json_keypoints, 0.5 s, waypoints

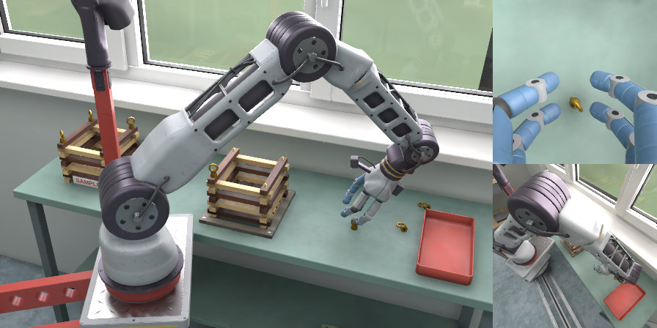R 806 204 781, -43 24 -87, 29 95 11, 30, tips 18 -23 147, 18 23 147, -18 24 147, -18 -24 146. Base. Camera 485 -894 1584, 5 86 -52, 100 -5 0
{"arm": {"points": [858.0, 175.7, 885.7, 798.6, 180.2, 778.6, 813.1, 227.7, 784.2], "thumb": [18.4, -22.7, 146.6], "index": [18.4, 23.2, 146.6], "middle": [-18.4, 23.6, 146.8], "ring": [-18.4, -23.6, 146.5]}, "base": [0.0, 0.0, 0.000]}

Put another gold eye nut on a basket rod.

{"arm": {"points": [815.7, 207.9, 878.4, 813.7, 178.1, 759.6, 786.5, 219.6, 760.0], "thumb": [18.4, -22.8, 146.6], "index": [18.4, 22.9, 147.1], "middle": [-18.4, 23.6, 147.0], "ring": [-18.4, -23.6, 146.4]}, "base": [0.1, 0.0, 0.000]}
